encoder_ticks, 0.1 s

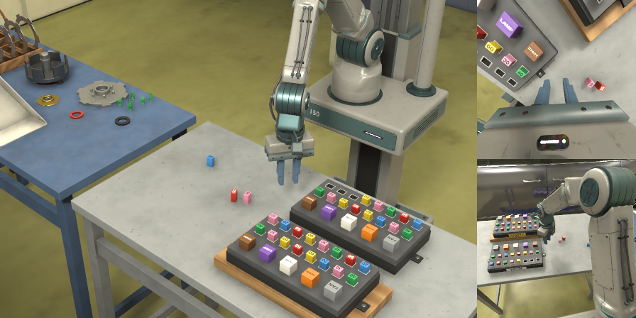R joints 1 35 18 101 -14 47 -28, 565 111 88, 0 1 -100, 77 -63 -1, 25. Torso joints 428. Camera 1736 888 1107, -64 -51 -57, -62 78 0
2065,2442,2256,3197,1893,2579,1735,25,428

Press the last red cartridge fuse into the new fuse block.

2103,2466,2218,3149,1918,2595,1773,25,428
